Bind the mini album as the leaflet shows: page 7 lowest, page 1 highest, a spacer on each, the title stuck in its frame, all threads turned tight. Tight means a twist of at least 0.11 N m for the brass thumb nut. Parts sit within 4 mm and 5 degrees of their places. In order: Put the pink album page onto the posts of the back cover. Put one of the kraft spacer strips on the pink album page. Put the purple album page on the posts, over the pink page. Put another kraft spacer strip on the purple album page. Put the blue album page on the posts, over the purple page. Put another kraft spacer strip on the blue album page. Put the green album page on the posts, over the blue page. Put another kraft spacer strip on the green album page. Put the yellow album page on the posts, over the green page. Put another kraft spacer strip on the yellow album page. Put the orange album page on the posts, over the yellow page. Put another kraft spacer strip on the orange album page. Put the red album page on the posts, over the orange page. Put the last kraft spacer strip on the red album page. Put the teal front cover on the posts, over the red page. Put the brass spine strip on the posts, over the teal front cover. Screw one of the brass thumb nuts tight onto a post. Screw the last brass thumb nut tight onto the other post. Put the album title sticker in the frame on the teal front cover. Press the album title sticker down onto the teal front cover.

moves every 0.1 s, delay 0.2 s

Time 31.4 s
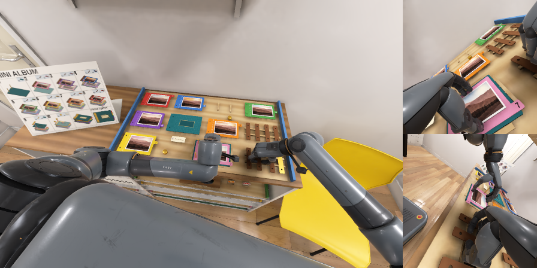C556 R564661319499600500405499531006t517529608i525559609m506544574r487540565e610602230 L515657331500600500487500401067t517495624i527412625m506412625r484412621e421608296 E519556

Rt501507498m500500497
R500500500t501508497i499492496m500500497r500500497 L500498500
R500499500 L500489500
R500498500m500500497r500500497 L499477501
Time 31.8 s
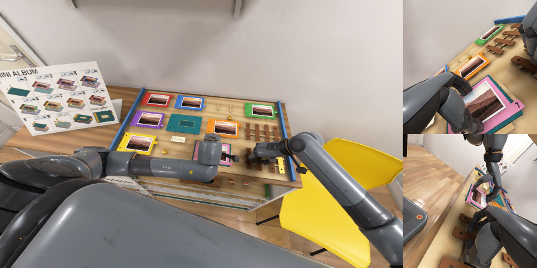C556 R564661319499600500405499531006t517529608i525559609m506544570r487540562e610602230 L515657331500600500487500401067t517495624i527412625m506412625r484412621e421608296 E519556

R500495500 L493464504
R500492500m500500497r500501498 L484459508e488486508
R500484500 L471470516e475480504
R497476501m500500497r500501499 L460485523e465476496
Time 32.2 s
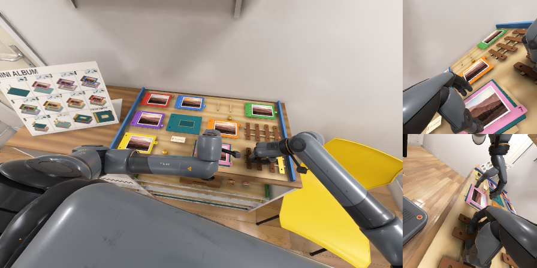C556 R563660319499600500405499531006t517529608i525559609m506544567r487540559e610601230 L514648332500600500487500401067t517495624i527412625m506412625r484412621e420607297 E519556

R485469502 L455495526e461473490
R472466504t501509496m500501499r500501499 L454498526e462470488
R460477507 L454500526
R452491509 L454500527
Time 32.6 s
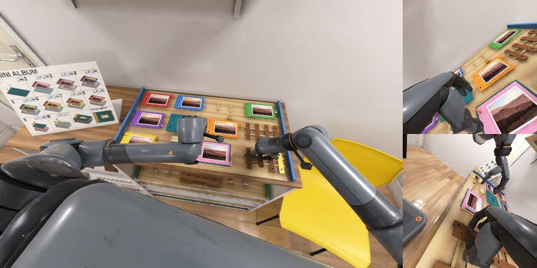C556 R561650320499600500405499531006t517529608i525559609m506544564r487542557e612599231 L498639341500600500487500401067t517495624i527412625m506412625r484412621e406597296 E519556

R449498509 L454500527
R448500509 L454500527
R448500509 L454500527e480463490
R448500508 L454500527
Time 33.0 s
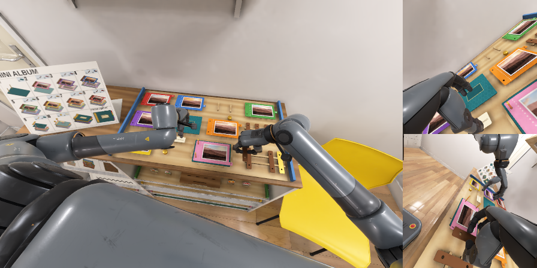C556 R542644323499600499405500531006t517529608i525559609m506545564r486542557e607602240 L478639352500600500487500401067t517495624i527412625m506412625r484412621e392583290 E519556

R448500508 L454500527
R448500509 L454500526
R448500509e467508523 L454499526500500500500
R450501508 L454501526
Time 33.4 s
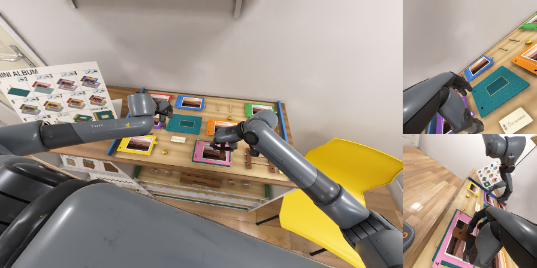C556 R519644327499600499405500531006t517529608i525559609m506545564r486542557e596607252 L458640364500600500487500401067t517495624i527412625m506412625r484412621e385568286 E519556

R460504506 L456506526
R473507504 L460513523
R486508502 L474519515
R496507501 L489523507
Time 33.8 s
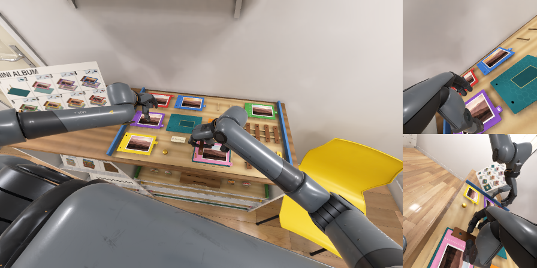C556 R499645330500600499405500530006t517529608i525559609m506545564r486542557e583609261 L438641375500600500487500401067t517495624i527412625m506412625r484412621e383559284 E519556

R500505500 L498518502
L500510500
L500505499
R500500500500501500500
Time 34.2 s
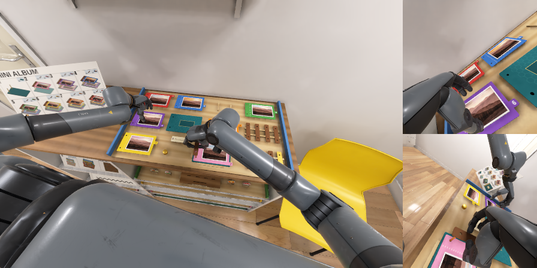C556 R495648331499600499405500531006t517529608i525559609m506545564r486542557e580610262 L431649380500600500487500401067t517495624i527412625m506412625r484412621e384565284 E519556

hold
hold
hold
hold
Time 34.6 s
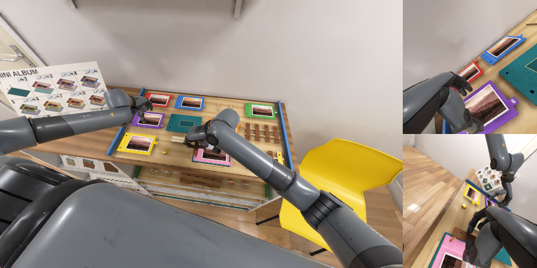C556 R495648331499600499405500531006t517529608i525559609m506545564r486542557e580610262 L431651379500600500487500401067t517495624i527412625m506412625r484412621e384566284 E519556

R500502499 L500505500
R500504499501501500500 L500511501
R501506499 L500513501
R500506500 L500512501
R500506500 L500510500
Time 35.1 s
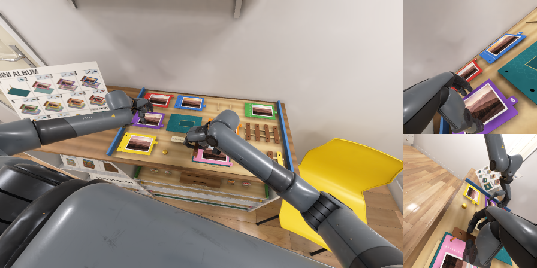C556 R495649331499600500405499532006t517529608i525559609m506545564r486542557e580610262 L431654380500600500487500401067t517495624i527412625m506412625r484412621e385569284 E519556

R500507500 L500506500
R500509499
R500511499
R500512500 Lt500499500
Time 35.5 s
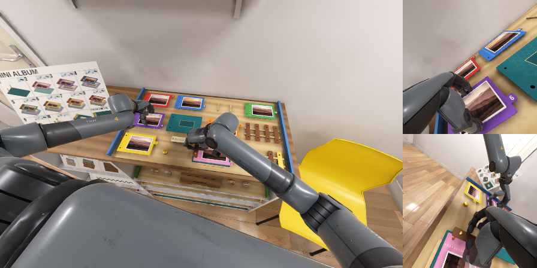C556 R495653331499600500405499532006t517529608i525559609m506545564r486542557e579611261 L431657380500600500487500401067t517496624i527412625m506412625r484412621e386572284 E519556

R500512500
R500512500
R501512500
R501509500
